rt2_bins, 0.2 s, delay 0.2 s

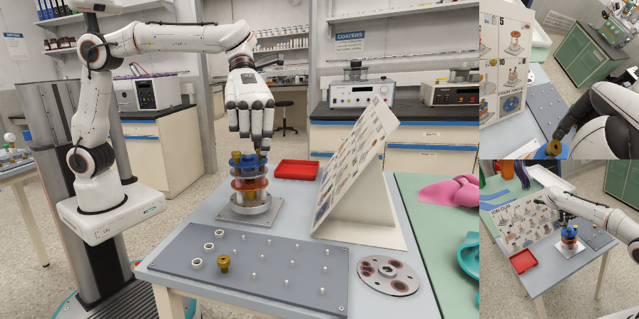R 652 190 175, -1 -1 -100, 76 -65 0, 13, tips 21 41 176, 24 89 178, 10 62 99, -14 59 89, -31 57 80. Base. Camera 1050 -327 373, -64 70 -33, 75 65 -7

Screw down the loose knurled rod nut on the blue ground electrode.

0 128 128 128 128 128 128 255 127 133 128 130 123 128 128 128 128 128 128 128 128 128 128 128 128 128
